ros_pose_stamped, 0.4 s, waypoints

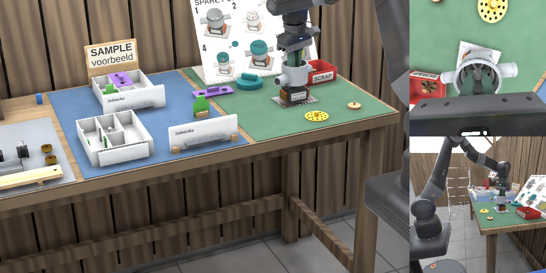R 592 115 104, 0 0 -100, -33 94 0, 15. Base. Camera -1159 1039 850, 85 -30 -44, -35 -93 -5
pose: {position: {x: 0.5923, y: 0.1154, z: 0.1035}, orientation: {x: 0.168, y: -0.986, z: 0.001, w: 0.001}}
gripper: {position: 0.0147}
base: {forward: 0.0000, left: 0.0000, turn_left: 0.000}

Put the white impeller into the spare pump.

pose: {position: {x: 0.5923, y: 0.1155, z: 0.1038}, orientation: {x: 0.168, y: -0.986, z: 0.001, w: 0.002}}
gripper: {position: 0.0297}
base: {forward: 0.0002, left: -0.0001, turn_left: 0.000}
